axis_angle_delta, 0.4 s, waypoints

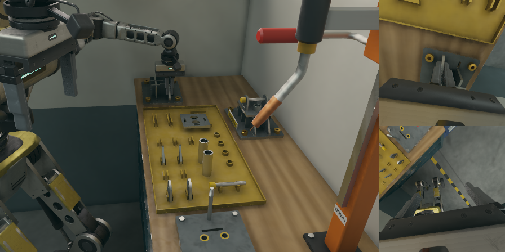R 350 -257 396, 0 0 -100, 0 -100 0, 110. L 270 573 48, 0 0 -100, -91 -41 0, 5. Base. Camera 683 -681 653, -22 84 -50, 96 27 4

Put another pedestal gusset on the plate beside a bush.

right position: 0.0 0.0 0.0
left position: 0.0 0.0 -0.6; rotation: -0.49 0.84 0.22 0.2; gripper: 0.0
base: 0.0 0.0 0.0
